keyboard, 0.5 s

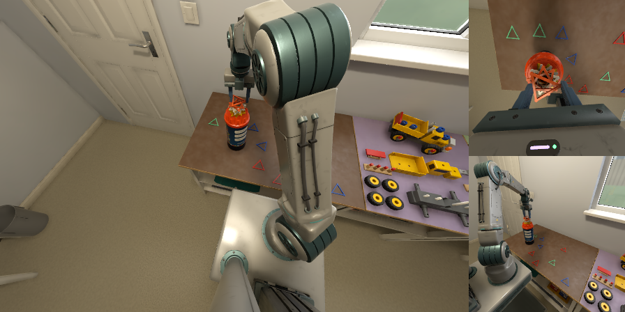R 21 460 531, 0 100 0, 100 -1 -8, 56. Base. Camera 1538, 0 87 49, 100 0 0

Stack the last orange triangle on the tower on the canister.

> f12 q1 z17
